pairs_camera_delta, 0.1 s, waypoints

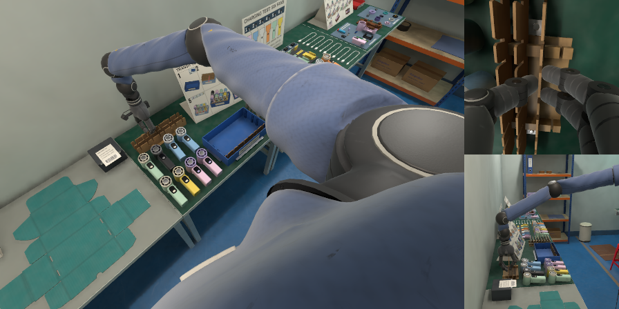R -415 -125 1110, 5 59 81, -71 -55 44, 2, tips 0 -15 177, 15 9 178, -15 9 178. Base. Camera 1721, 0 -55 -83

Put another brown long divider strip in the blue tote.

position x=+0 y=-5 z=-7 grip=-2 thumb thumb_x=+0 thumb_y=+11 thumb_z=-4 index index_x=+0 index_y=-3 index_z=-2 middle middle_x=+0 middle_y=-3 middle_z=-2 | base forward=+0 left=+0 turn_left=+0.0
